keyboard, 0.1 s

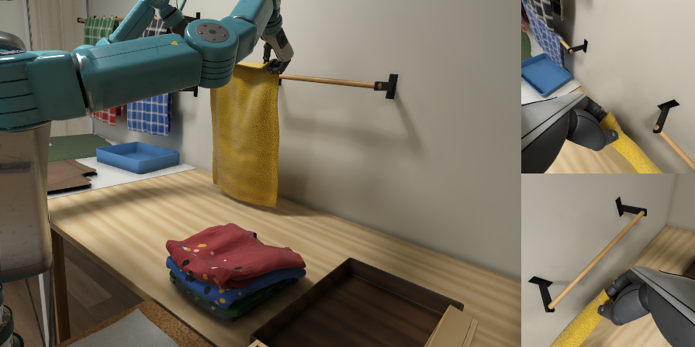R 22 -12 1057, -33 49 80, 81 58 -2, 0, tips 16 41 123, 21 55 125, 4 53 123. L -162 -24 1206, 85 50 -16, 19 -59 -79, 0, tips 16 -42 123, 21 -57 125, 4 -55 123. Base. Camera 462, 2 28 96, 100 -8 0

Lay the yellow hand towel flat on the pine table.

R> f5 s2 j1 L> a2 f5 s1
